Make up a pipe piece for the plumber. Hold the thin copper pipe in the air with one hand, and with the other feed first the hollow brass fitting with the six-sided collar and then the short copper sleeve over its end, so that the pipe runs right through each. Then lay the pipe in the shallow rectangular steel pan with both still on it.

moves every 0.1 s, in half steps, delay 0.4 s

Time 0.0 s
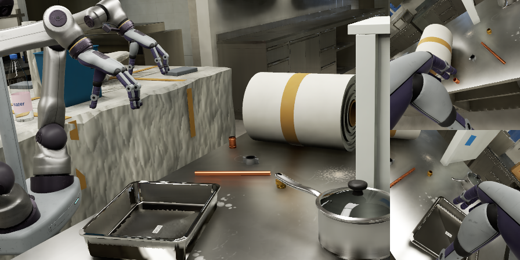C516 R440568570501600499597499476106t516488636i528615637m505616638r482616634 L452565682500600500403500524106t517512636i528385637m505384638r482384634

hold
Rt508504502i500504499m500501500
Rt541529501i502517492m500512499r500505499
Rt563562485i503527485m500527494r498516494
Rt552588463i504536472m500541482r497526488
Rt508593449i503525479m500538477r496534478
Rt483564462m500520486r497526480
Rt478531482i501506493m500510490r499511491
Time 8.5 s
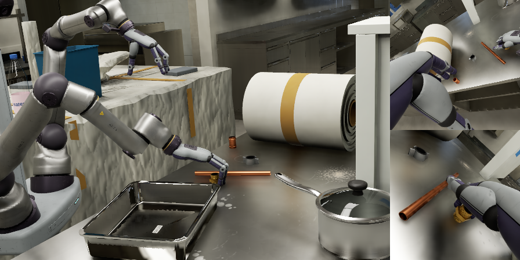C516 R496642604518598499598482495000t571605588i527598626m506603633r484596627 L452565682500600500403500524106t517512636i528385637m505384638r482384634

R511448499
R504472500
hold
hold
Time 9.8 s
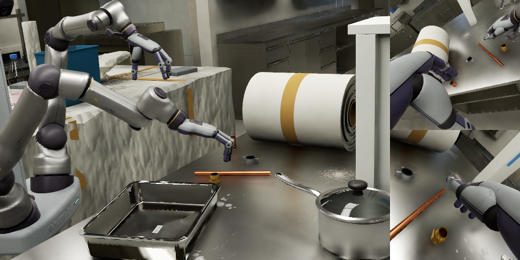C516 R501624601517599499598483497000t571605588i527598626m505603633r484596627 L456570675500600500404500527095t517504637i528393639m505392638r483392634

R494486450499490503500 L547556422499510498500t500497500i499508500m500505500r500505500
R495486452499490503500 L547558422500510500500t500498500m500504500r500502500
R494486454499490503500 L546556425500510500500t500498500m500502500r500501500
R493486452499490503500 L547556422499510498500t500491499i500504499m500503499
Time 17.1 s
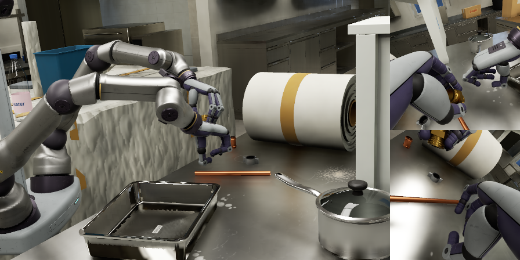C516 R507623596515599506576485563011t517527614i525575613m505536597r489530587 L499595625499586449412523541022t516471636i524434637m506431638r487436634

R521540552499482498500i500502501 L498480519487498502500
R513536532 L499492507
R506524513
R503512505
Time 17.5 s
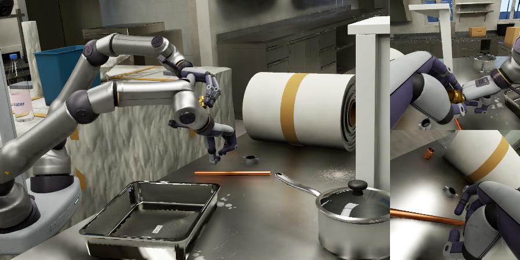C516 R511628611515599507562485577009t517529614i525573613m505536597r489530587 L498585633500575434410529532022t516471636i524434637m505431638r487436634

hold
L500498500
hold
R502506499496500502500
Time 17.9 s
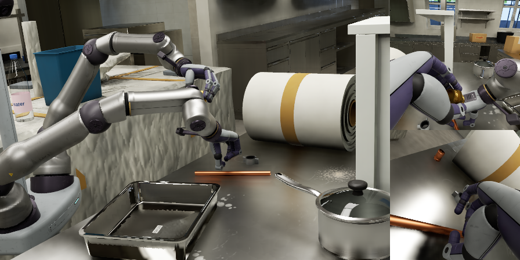C516 R514636619515599508556485581012t517527613i525575614m505536598r489531588 L498582636500571430409530530022t516471636i524434637m506431638r487436634

R504520498494500505500
R506534499492500506500
R504542500494500505500
R503540501
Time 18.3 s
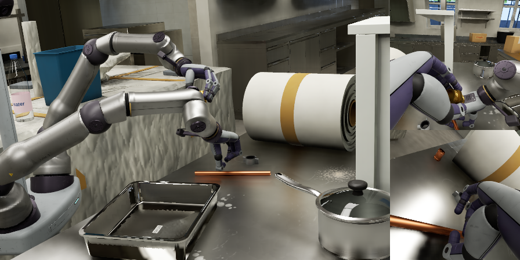C516 R515636619515599507556485581012t517527613i525575614m505536598r489531588 L498582636500571430409530530022t516471636i524434637m505431638r487436634

R502534499 L500500500t502485497
R500522500
R500518500498500501500
R500516500t501500500
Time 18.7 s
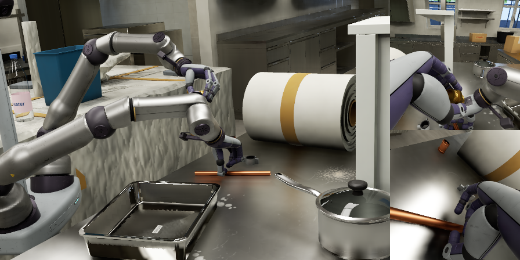C516 R515644618511599503557491582012t517527613i525575614m506536598r489531588 L498582636500571430409530530022t516471636i524434637m506431638r487436634

hold
Rt501499501
R501512502
R501508502
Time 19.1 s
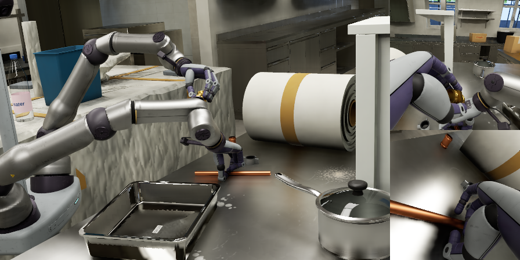C516 R516646618512599501557492582011t517528613i525575614m505536598r489531588 L498582636500571430409530530023t517471637i524434637m506431638r487436634

R498506501t500504500i499495500
R498506501
Ri500495500
Rt501503500i500495500
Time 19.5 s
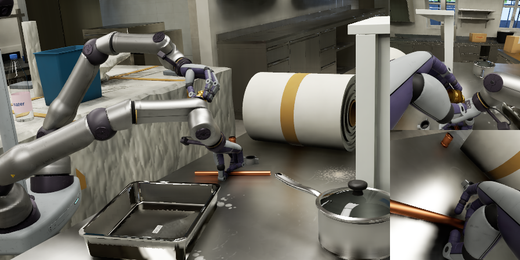C516 R516646618511599501557493582011t517528613i525575614m505536598r489531588 L498582636500571430409530530023t517471637i524434637m505431638r487436634

Rt501503500i500495500
Rt501504500i500495500
Rt501504500i500495500
Rt501504500i500495500
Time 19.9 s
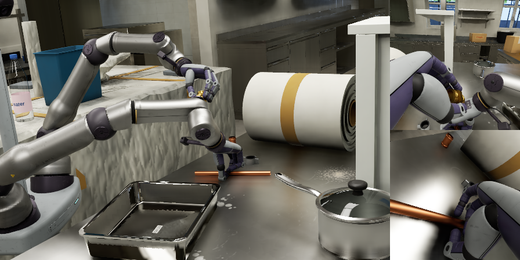C516 R515646618511599501557493582005t517531613i525568614m506536598r489531588 L498582635500571430409530530023t517471637i524434637m506431638r487436634

Rt500504500i499495500
Rt501501500i500499499
Rt501504498i500497497m500499496r500499496
Rt501506497i499494495m500498495r500498495
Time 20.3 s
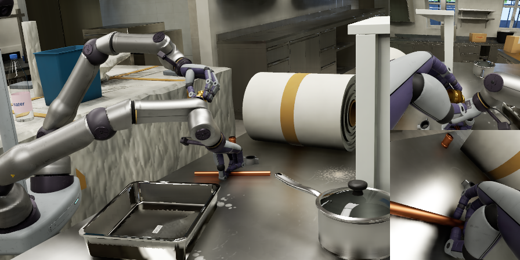C516 R515646618511599502557492582000t517534613i524562614m506536598r489531588 L498582635500571430409530530023t517471637i524434637m506431638r487436634

Rt501506497i499492495m500498495r500499495
Rt501507497i499491495m500498495r500499495
Rm500498495r500499495
Rm500498495r500499495
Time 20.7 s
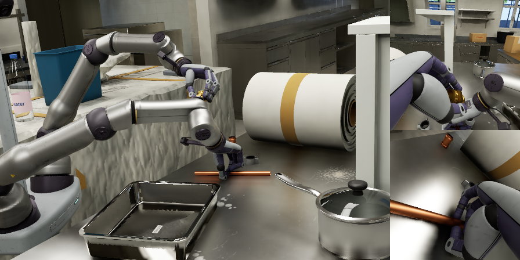C516 R515646618511599502557492582000t517536613i524562614m505536596r489530586 L498582635500571430409530530023t517471637i524434637m506431638r487436634

Rm500499495r500499495
R496498500503500501500t500505496m500499495r500499495 Lt500486496i500506498
R486486498505500506500i499492496m500499495r500500495 Lt500487497m500507497
R474468497507500510500t500504497m500499495r500500495 Lt500488497i500505498
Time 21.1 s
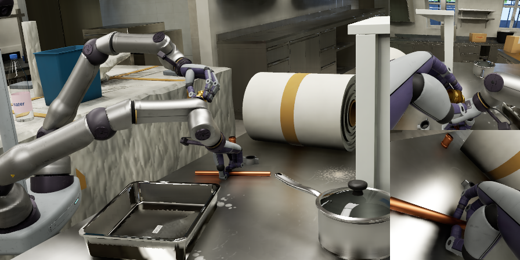C516 R515646618511599502557492582000t517537613i524562614m505533589r489528578 L498582635500571430409530530023t517471637i524434637m506431638r487436634

R466456494508498512500m500500496 Lt501489497
R463450491511502515500m500500497
R464444486512512516500i499492495m500501498 Li500505499
R469442482511520519500 Lt500489498m500506498
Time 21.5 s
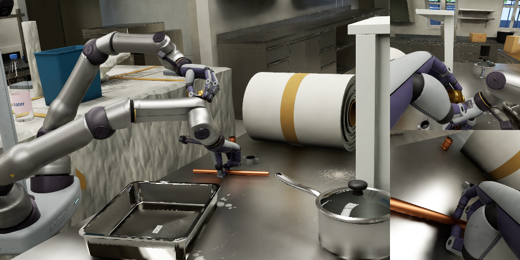C516 R512643618507600505557492582000t517538613i524563615m505531582r489528572 L498582636500571430409530530023t516471637i524434637m505431638r487436634

R474444479510524520500
R481448478509526520500i499493495
R482448477509528520500
R482450476510528520500 L499498498
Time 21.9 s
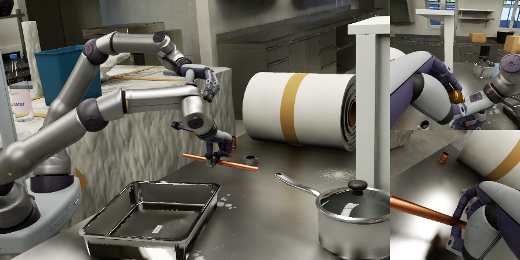C516 R505632616498599512562492578000t517538613i524563615m505532579r489528570 L498582635500571430409530530023t517472637i524434637m505431638r487436634

R481452478509528520500 L496496495
R481456478509528518500 L491490491498502501500
R480460476507528519500 L488486488
R480464476508528521500 L483480484499502503500
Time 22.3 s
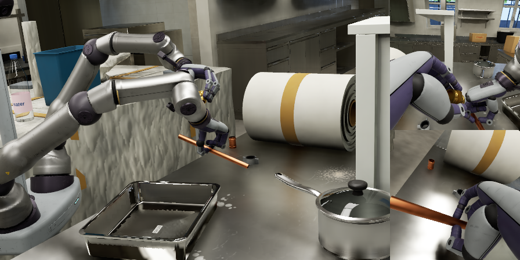C516 R500621611487597521578497563000t517538613i524563615m505532579r489528570 L498582635500571430409530530023t516472637i524434637m506431638r487436634

R481468478510530520500 L477478480499502503500
R480474476509528518500 L474474475499502503500
R479476475509528518500 L474472473497504504500
R480480476509528518500 L474470473
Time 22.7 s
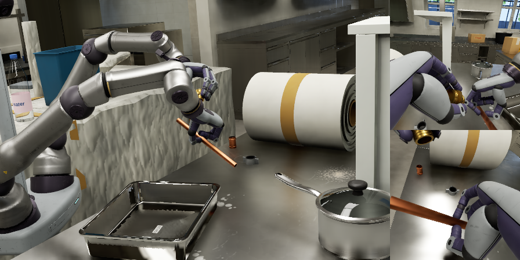C516 R495611606478592532590507543000t517538613i524563615m505532579r489528570 L495579633498570429409529531023t516472637i524434637m505431638r487436634

R481484478509528518500 L472470474496502502500
R480488476509528520500 L471472472497504504500
R478490477510528520500 L475478472
R477490475507528519500 L480486472499502503500
